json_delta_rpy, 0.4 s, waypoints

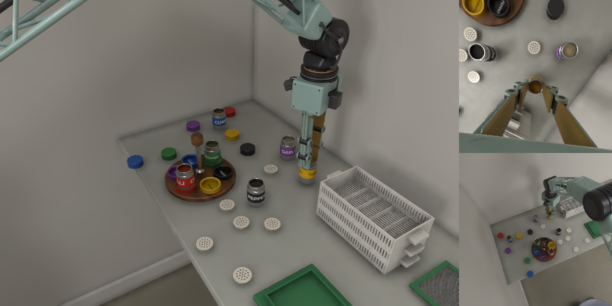R 1013 50 93, 0 0 -100, 92 39 1, 41. Camera 406 -578 694, 40 72 -57, 86 -50 -3

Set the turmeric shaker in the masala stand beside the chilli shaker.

{"arm": {"position": {"x": -54.3, "y": 54.2, "z": 31.7}, "rotation": {"roll": -0.1, "pitch": 0.1, "yaw": 0.0}, "grip": 0.18}}
